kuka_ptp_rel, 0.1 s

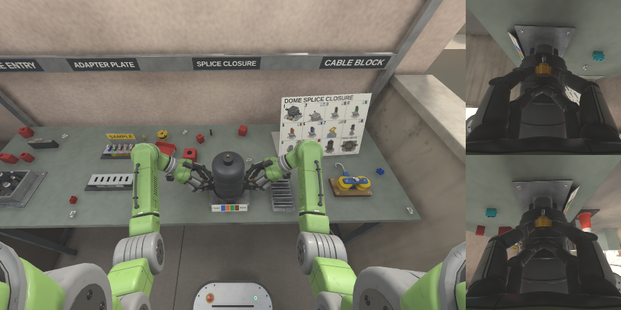R joints 7 -3 43 61 93 -130 -131, 510 -70 918, -2 72 -70, -100 -2 0, 21, tips 18 -19 146, 18 19 147, -18 6 146, -18 -5 146. L joints 12 -4 45 58 96 -132 -132, 507 102 916, 0 -73 -68, 100 1 -1, 22, tips 18 19 146, 18 -19 147, -18 -5 146, -18 6 146. Torso joints 760. Base. Head 0 52. Camera 109 -1 1600, 61 0 -79, 0 -100 0

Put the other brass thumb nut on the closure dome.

R: GRIP(5.7)
L: PTP_REL {A1 -0.01, A2 0.10, A3 -0.26, A4 -0.03, A5 -0.20, A6 0.24, A7 -0.30}
L: GRIP(7.0)
